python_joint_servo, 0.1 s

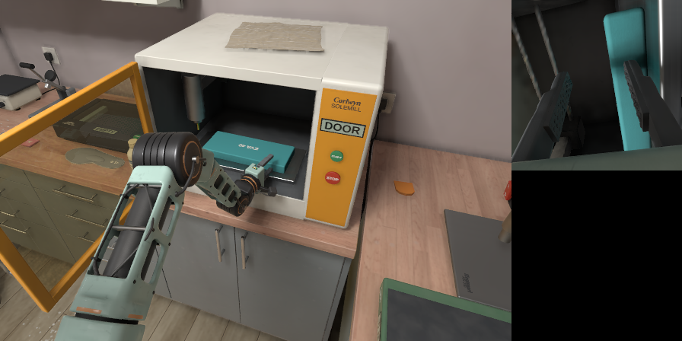R joints -2 64 -10 87 23 -60 -92, 843 -133 169, 93 -37 0, 0 0 -100, 49. Torso joints 406. Camera -43 -250 837, 77 15 -62, 19 -98 0
arm.servo_j([-0.043, 1.122, -0.178, 1.515, 0.396, -1.040, -1.606])
arm.gripper.move(0.049)
torso.move(0.406)

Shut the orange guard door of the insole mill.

arm.servo_j([-0.056, 1.099, -0.179, 1.579, 0.398, -1.078, -1.595])
